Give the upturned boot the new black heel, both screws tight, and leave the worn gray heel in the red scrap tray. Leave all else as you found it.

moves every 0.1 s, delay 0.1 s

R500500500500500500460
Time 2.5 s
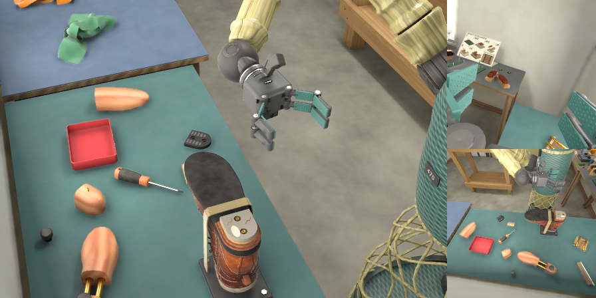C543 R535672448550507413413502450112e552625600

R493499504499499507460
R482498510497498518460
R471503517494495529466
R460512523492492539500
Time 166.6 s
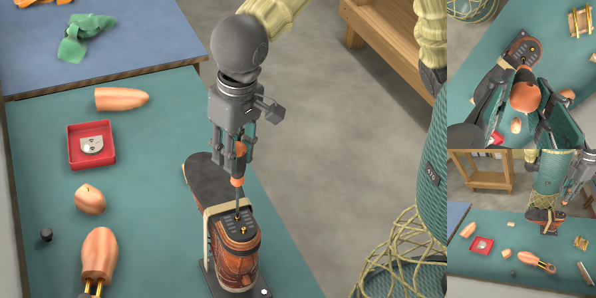C543 R503671431496600503430500429029e582586517

R501500500501502501500
R501496499501505501500
R500494499500494500500
R499495497500468500500
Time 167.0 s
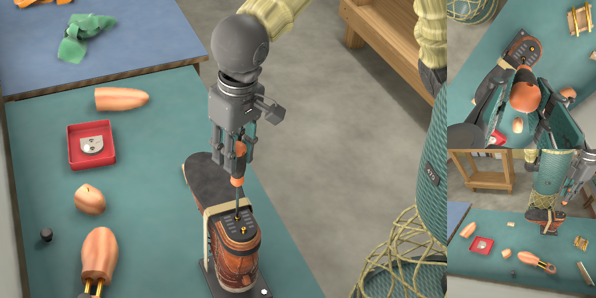C543 R503671431496600503427499431029e584585516

R497498496500449500500e467512530
R497500495499444500500e462516533
R499500495499444499500e463518529
R502500494500443500500e464520525
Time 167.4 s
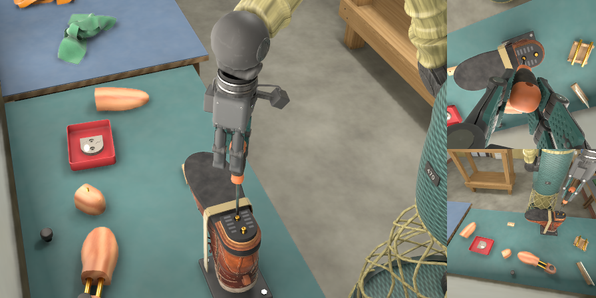C543 R502670430494600501474500404029e572590527

R503500494500442500500e465522523
R504500495500442500500e467524520
R505500496499443500500e468525518
R506500497500444500500e470526515
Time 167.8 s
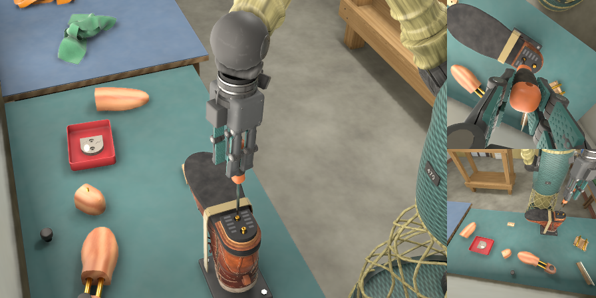C543 R503670427496600497566500425029e557599537

R506500498500443499500
R506500499500442499500
R506500500499443500500e475526509
R506499501499444500500e475526507
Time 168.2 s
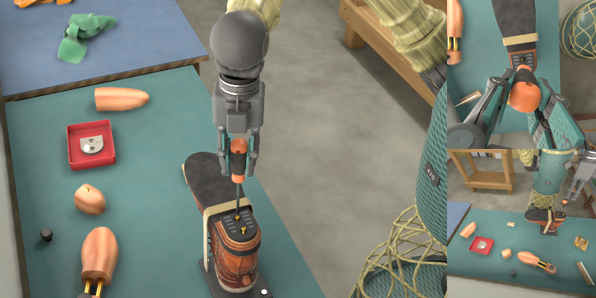C543 R505670427501600495600499502029e545610542

R505500503500445500500e478525505
R504500504500445500500e481523503
R504500504500445500500e482523502
R503500505500446500500e483522501
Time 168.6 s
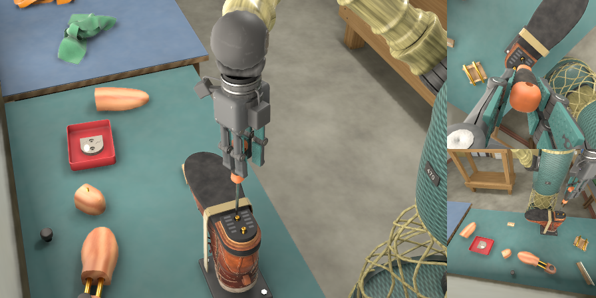C543 R507670428504600497564500577029e535621545

R501501505500446500500e484522500
R500500505500446500500e486522499
R499500505500445500500e487521498
R498500504500446500500e488519498
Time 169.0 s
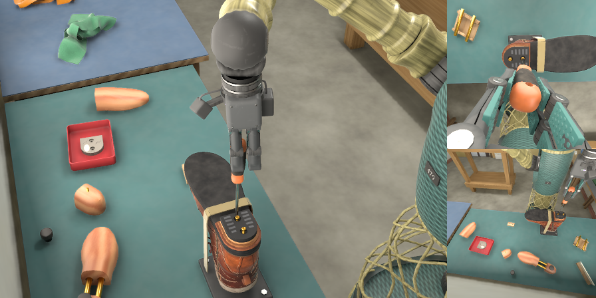C543 R508670430505600501486500599029e528631546

R498500503500449500500e489517498
R498503502500466500500
R500507501
R502506499500515500500e502498502
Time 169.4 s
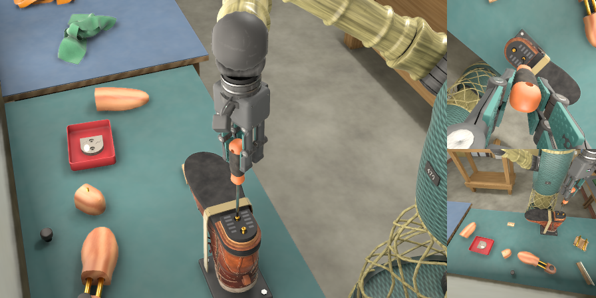C543 R507670432503600504428500569029e524638545

R503503496500539500500e507489502
R503503495501550500500e510484501
R502503494501554500500e511481501
R501503494501554500500e513480500
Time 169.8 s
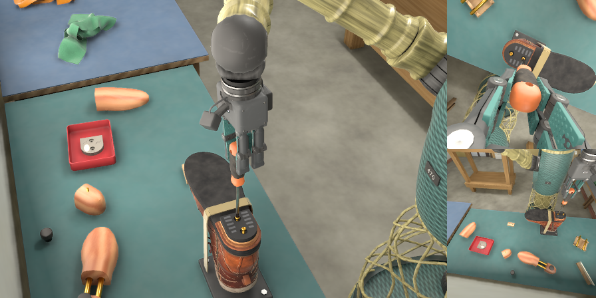C543 R508671431505600502464500593029e526634546

R500504494501554500500e514479500
R499504495501555500500e515478499
R498504495501556500500e516478498
R496504495502556500500e518477496
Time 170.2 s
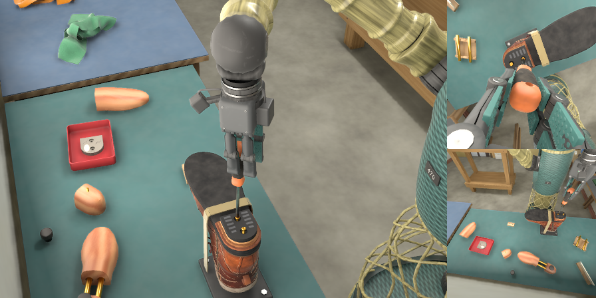C543 R508671428505600497543500590029e532625546

R495504496502556500500e520476494
R495504497502557500500e522474493
R495504499502557500500e524473491
R494504500502558500500e525473489
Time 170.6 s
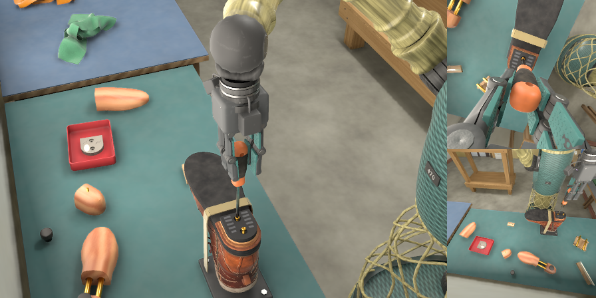C543 R506672427502600494596500527029e540615545

R494504501502558499500e526474487
R495504502502558499500e529473484
R496504503502558499500e531474481
R497504504502557499500e531475479
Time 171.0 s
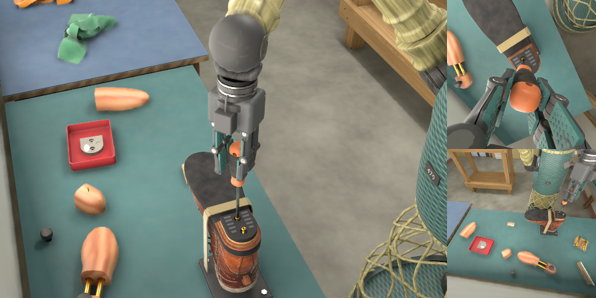C543 R503672427498600494583498444029e552604540

R498504505502557499500e532477477
R499504505502558499500e533478474
R500504505502558499500e534480471
R501503505502558499500e535482469
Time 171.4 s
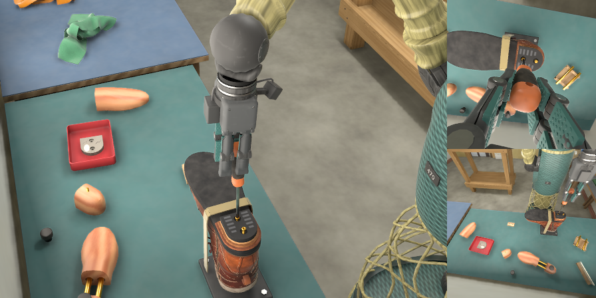C543 R502672429495600497510498401029e566593532

R502503505501557499500e536484468
R502503504501548500500e530488471
R502502502501527500500
hold
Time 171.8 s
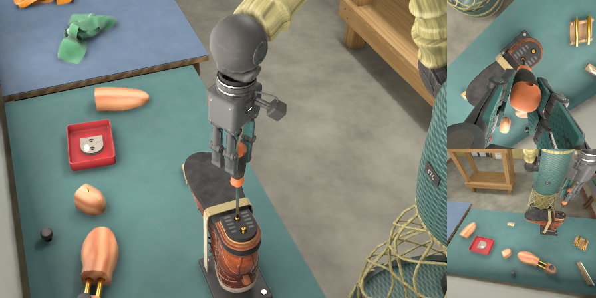C543 R503672431496600502435499424029e580587520

hold
R500498500500503500500
R501494499501502501500
R500494497500480500500
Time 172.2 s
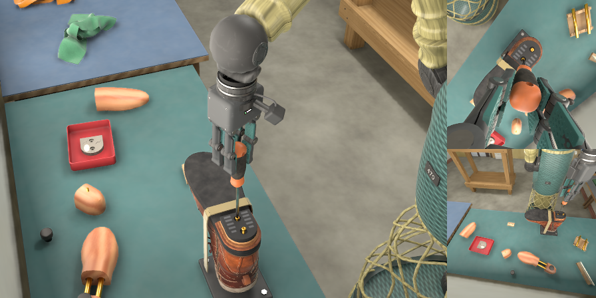C543 R503672432497600503428499430029e581586518

R498497497499455500500e470511527
R495500497499444499500
R498501495500443499500e462519528
R502500492500443500500e464520525
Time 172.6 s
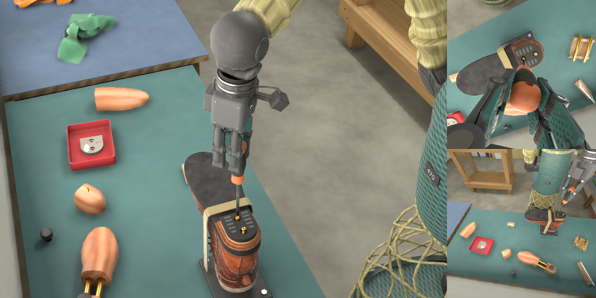C543 R502670430496600501476499403029e572590526

R503499493499443500500e467521522
R503500496499443500500e468523520
R504500496500443500500e469525518
R506500496500443500500e470525515
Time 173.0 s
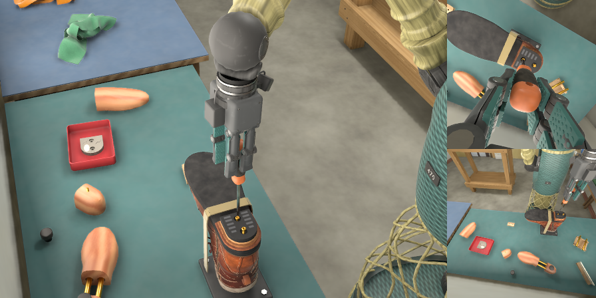C543 R503670428497600497559500419029e557599536

R506500497500443500500e472525512
R506500499500443499500e473526511
R506500500500443499500e475526509
R506500501500444500500e477525508
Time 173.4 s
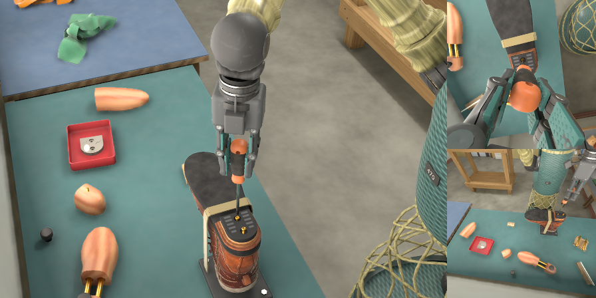C543 R505670427499600496598500483029e545610542

R506500502500445500500e480524506
R505500503500445500500e481523505
R503500504500446500500e482523503
R503500505500446500500e484522502
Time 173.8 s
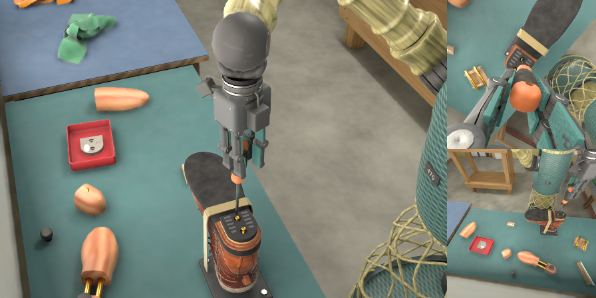C543 R507670428503600498570500571029e535621545

R502500505500445499500e485522502
R501500505500445500500e485521501
R499500505500445500500e486521500
R499500505500446500500e488520499
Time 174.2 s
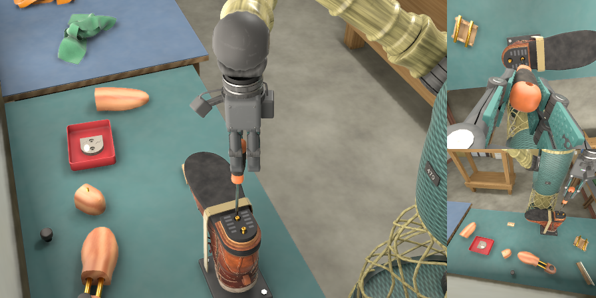C543 R508670430504600501495499600029e529631546

R498500504500447500500e489519499
R498502503500458500500e491516499
R499506501500479500500
R501507499500504500500
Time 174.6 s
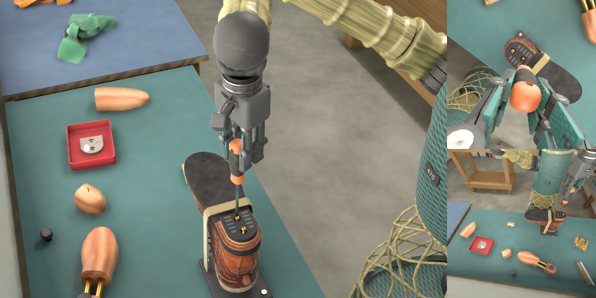C543 R507671432502600503428499569029e524639546

R503504497500530500500e505491501
R503503495500547500500e509484501
R502503494501553500500e511482500
R501503494501554500500e512481500
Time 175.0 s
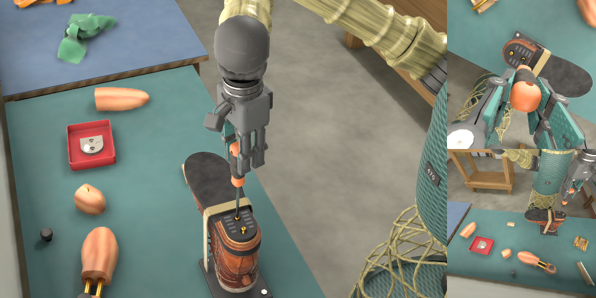C543 R508672431504600502456500590029e525636546

R500504494501555500500e513479500
R499504495501555500500e514478499
R498504495501555500500e516478498
R497504495502556500500e517478496
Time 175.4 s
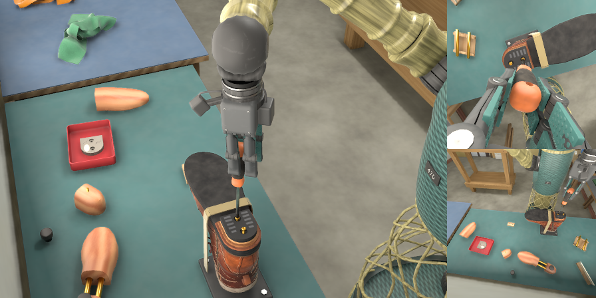C543 R508672429505600498535500594029e531627546

R496504496502556500500e518477494
R495504497502557500500e520475493
R494504498502558500500e522474492
R494504499502558500500e524474489
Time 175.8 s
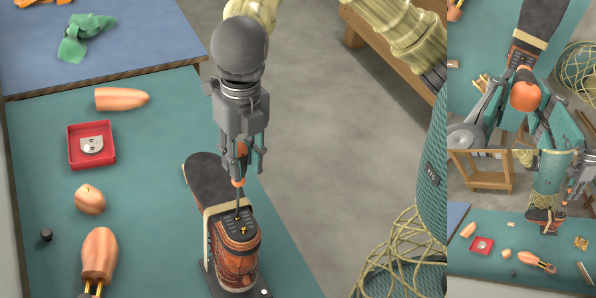C543 R506672427502600495594500535029e539617545

R494504501502558499500e526473488
R495504502502558499500e527474486
R495504503502558499500e528474484
R496504504502558499500e529475481
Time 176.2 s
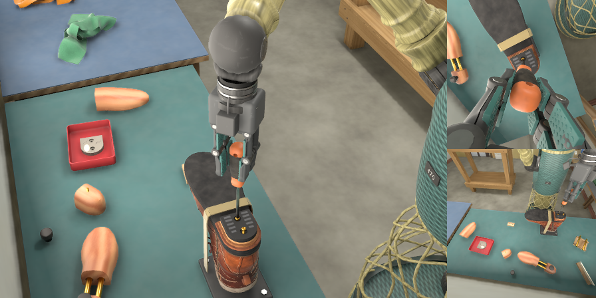C543 R504672427499600494592499461029e549606541

R497504504502558499500e530476479
R498504505502558499500e532477477
R499504506502558499500e534478475
R501504506502558499500e535480473
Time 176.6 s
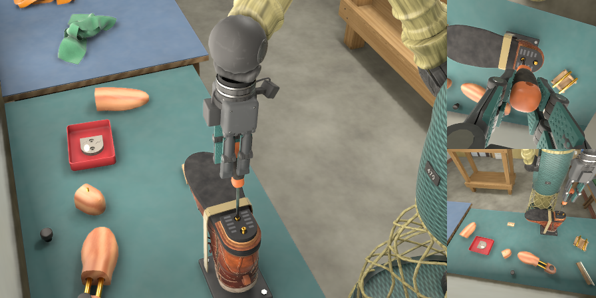C543 R502672429496600497519498402029e562595533

R502503505501558499500e535482470
R503503505501555500500e534485469
R502503502501536500500
R500502501501514500500
